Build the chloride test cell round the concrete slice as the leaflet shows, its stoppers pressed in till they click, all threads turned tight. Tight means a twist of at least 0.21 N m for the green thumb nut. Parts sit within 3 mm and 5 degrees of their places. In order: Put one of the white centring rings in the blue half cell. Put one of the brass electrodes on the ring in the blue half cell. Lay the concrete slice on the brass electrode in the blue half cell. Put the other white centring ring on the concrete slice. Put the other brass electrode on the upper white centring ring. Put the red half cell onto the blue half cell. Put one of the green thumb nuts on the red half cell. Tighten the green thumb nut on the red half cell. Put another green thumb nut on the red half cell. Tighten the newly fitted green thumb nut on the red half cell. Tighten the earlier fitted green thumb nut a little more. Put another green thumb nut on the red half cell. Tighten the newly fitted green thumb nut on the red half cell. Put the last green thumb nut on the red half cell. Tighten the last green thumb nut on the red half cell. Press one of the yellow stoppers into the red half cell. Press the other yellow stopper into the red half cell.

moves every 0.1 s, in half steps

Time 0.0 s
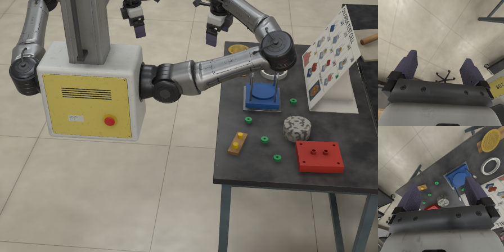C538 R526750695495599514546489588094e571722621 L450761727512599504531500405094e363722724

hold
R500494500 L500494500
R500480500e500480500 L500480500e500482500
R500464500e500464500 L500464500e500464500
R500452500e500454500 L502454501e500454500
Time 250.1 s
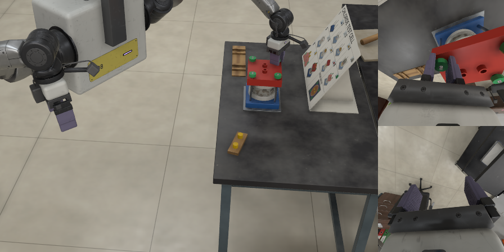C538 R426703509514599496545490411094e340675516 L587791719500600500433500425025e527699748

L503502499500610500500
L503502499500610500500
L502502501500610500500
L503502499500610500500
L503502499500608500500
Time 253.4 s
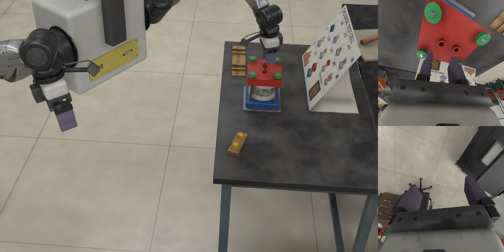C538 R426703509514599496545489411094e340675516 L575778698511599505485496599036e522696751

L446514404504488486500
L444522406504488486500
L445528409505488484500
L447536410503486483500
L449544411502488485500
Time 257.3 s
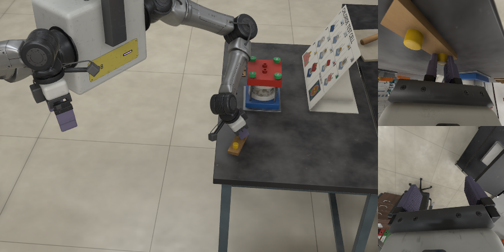C538 R426703509514599496545489411094e340675516 L550822643543588520458500591018e548749707

L505450508
L509434520502502501500
L516428540502506501500
L522428557500508500500
L526430569500508500500
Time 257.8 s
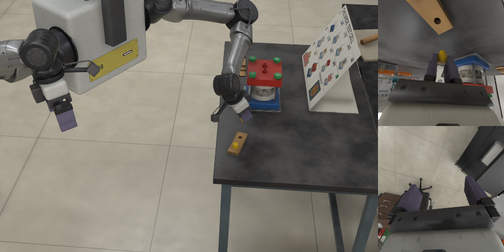C538 R426703508514599496545489411094e340675516 L553805651543588518461500592018e548737718

L528432573500508500500
L530432574500508500500
L530434574499508502500
L531436577500508500500
L532438580500510500500
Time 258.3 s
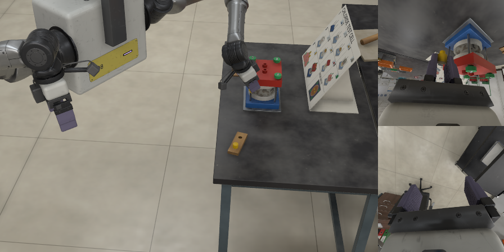C538 R426703509514599496545490411094e340675516 L561786671544588514468500595018e538713739

L532446582500510500500
L535454586500508500500
L537466590500508500500e429430544
L538474593500510500500e429442537
L537486594501510498500
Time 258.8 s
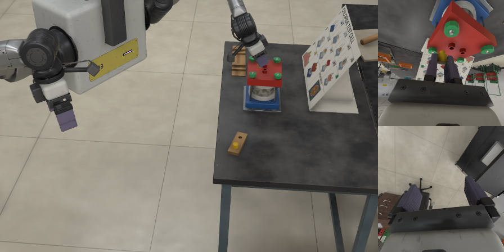C538 R426703509514599496545489411094e340675516 L571775695545589510477500597018e519692753

L534498591501508498500
L526516569500506500500
L519532546500504500500
L509536524
L504530509
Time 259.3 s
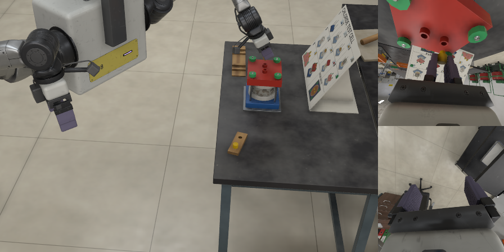C538 R426703509514599496545489411094e340675516 L577779711546588508482500598018e514687754

L501516503
hold
hold
L501504498
L501510498
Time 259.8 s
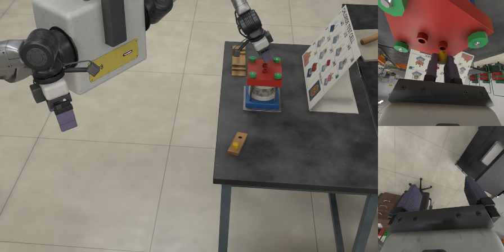C538 R426703509514599496545490411094e340675516 L578782711546588508482500598018e515688754

L501514498
L498518499
L498518499
L501520498
L500518500
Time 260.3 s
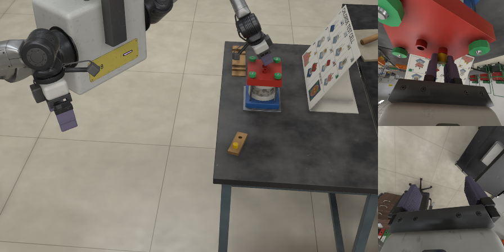C538 R426703509514599496545490411094e340675516 L577786711546588508482500598018e517690754

L500526500
L501530498
L501532498
L501532498
hold
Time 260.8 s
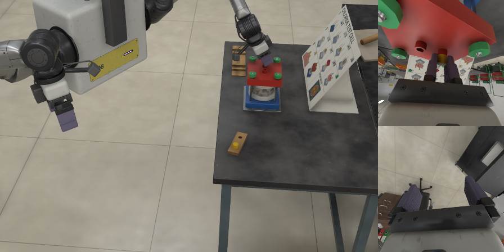C538 R426704509514599496545490411094e340675516 L578786711547588508482500598018e517691753

hold
L501528498
L501524498
L501518498
L501512498
L501506498
hold
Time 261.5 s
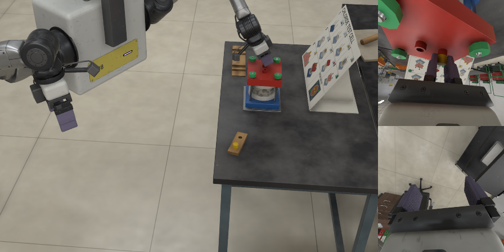C538 R426704509514599496545490411094e340675516 L578786711546588508482500598018e517691753

hold
hold
L501504498500500500510
L501502498500500500508
hold
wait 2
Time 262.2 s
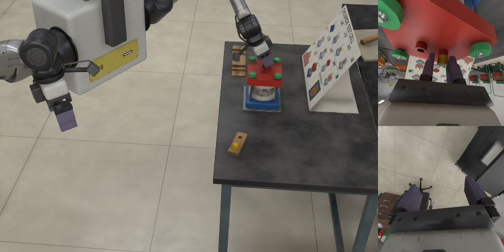C538 R426703508514599496545489411094e340675516 L578787711546588508482500598028e517691753

L499500502
hold
hold
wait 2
L499488497500502500500
L497472493499504502510
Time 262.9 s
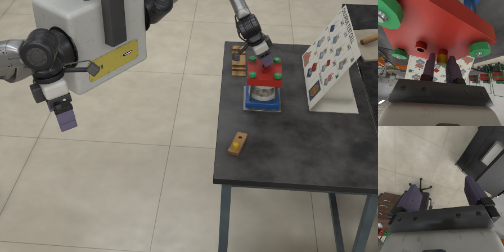C538 R426703508514599496545489411094e340675516 L577786711546588508483500599026e517690753

L489460479500512504500
L481456461501520505500e486482503
L475468445502530508500e495492501
L469484435499536509500
L467496431499538509500
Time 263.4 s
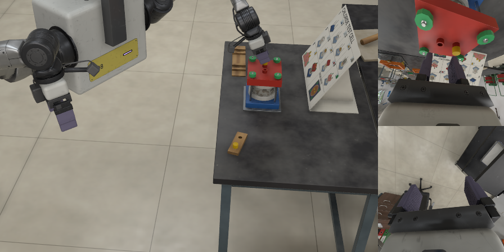C538 R426703509514599496545489411094e340675516 L572777700542591499504499600036e515686754

L467502431499538509500
L468508432499538506500
L467512434497538505500
L468516437496538502500
L468518437496538502500
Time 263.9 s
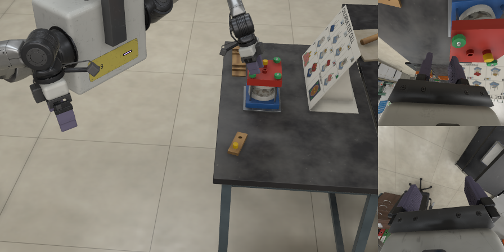C538 R426703509514599496545490411094e340675516 L563779681534593484539502592036e521690751

L469520435495538501500
L471524436495538501500
L471528440494538499500
L471532440494538499500
L471534440493538496500
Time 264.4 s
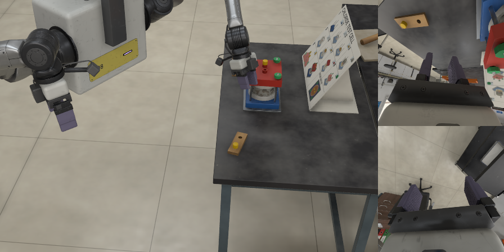C538 R426703509514599496545490411094e340675516 L555786664525592469569506572036e529700746

L471536440491538495500
L471538443491538495500
L471538443492538493500
L472538441491536492500
L472538441489536491500
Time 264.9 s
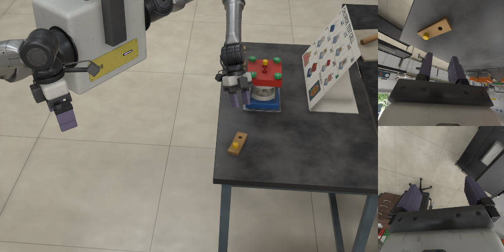C538 R426703509514599496545489411094e340675516 L547796648517587454590505542036e537714740

L473538444490534489500
L474534450490532489500
L480524463492524493500
L488516477496514495500
L495508490497506498500
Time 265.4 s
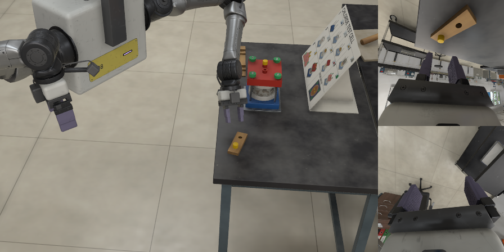C538 R426703508514599496545489411094e340675516 L541804637510582444598500518036e541726733

L498502496498502499500
hold
hold
L502512492
L504526481
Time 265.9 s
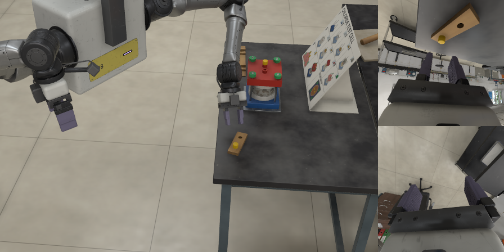C538 R426703509514599496545490411094e340675516 L541806635510582444598500517036e541727733

L505544468e515540467
L508558460
L508554463
L504546474
L502536485
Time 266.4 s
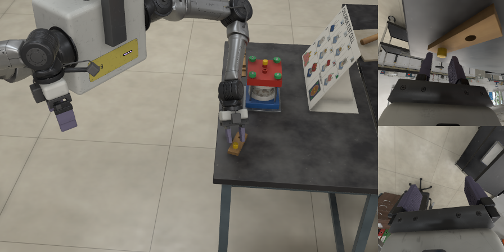C538 R426703508514599496545489411094e340675516 L543820626510582444598500517036e544739723

L502526489
L501512494
hold
hold
L500500500500500500472
hold
L500500500
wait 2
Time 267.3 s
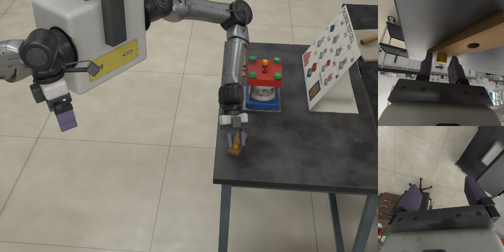C538 R426703509514599496545489411094e340675516 L543822625510582443598500517036e544742721

hold
hold
hold
hold
hold
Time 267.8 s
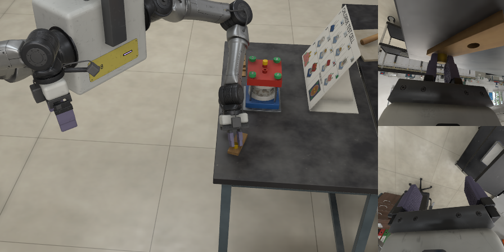C538 R426703509514599496545489411094e340675516 L543822625510582443598500517018e544742721

hold
hold
L500488500
L501472503
L505450510502496501500
L510432522503490502500
